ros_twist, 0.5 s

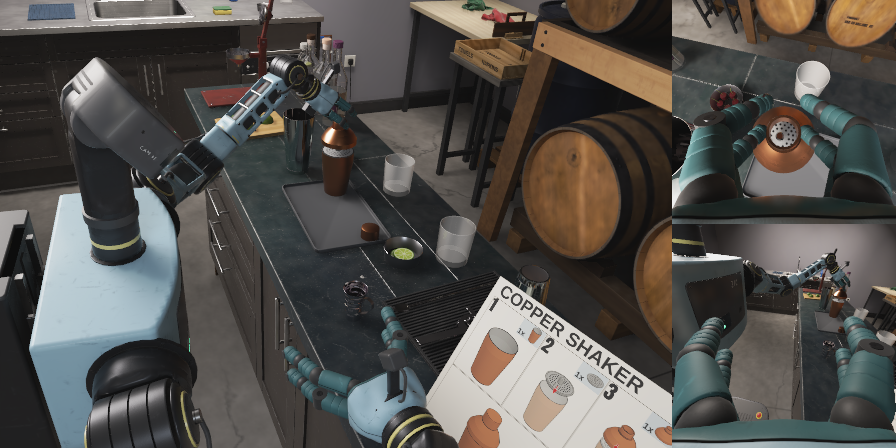R 306 -182 309, -19 98 -7, 98 19 10, 112, tips 19 -66 131, 19 66 131, -19 66 131, -19 -66 131. L 567 661 230, 71 26 -65, 35 -94 0, 24, tips 19 23 130, 19 -17 129, -19 -25 131, -19 24 130. Base. Camera 131 -642 812, 27 79 -55, 96 -28 6

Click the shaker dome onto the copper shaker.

right_twist: {linear: {x: 0.000, y: 0.001, z: 0.000}, angular: {x: 0.00, y: 0.00, z: 0.00}}
right_gripper: {position: 0.112}
right_thumb: {thumb_x: 0.000, thumb_y: 0.000, thumb_z: 0.000}
right_index: {index_x: 0.000, index_y: 0.000, index_z: 0.000}
right_middle: {middle_x: 0.000, middle_y: 0.000, middle_z: 0.000}
right_ring: {ring_x: 0.000, ring_y: 0.000, ring_z: 0.000}
left_twist: {linear: {x: 0.001, y: 0.003, z: -0.001}, angular: {x: 0.00, y: 0.00, z: 0.00}}
left_gripper: {position: 0.000}
left_thumb: {thumb_x: 0.000, thumb_y: -0.019, thumb_z: -0.007}
left_index: {index_x: 0.000, index_y: 0.022, index_z: -0.011}
left_middle: {middle_x: 0.000, middle_y: 0.027, middle_z: -0.016}
left_ring: {ring_x: 0.000, ring_y: -0.025, ring_z: -0.014}
cmd_vel: {linear: {x: 0.000, y: 0.000}, angular: {z: 0.000}}
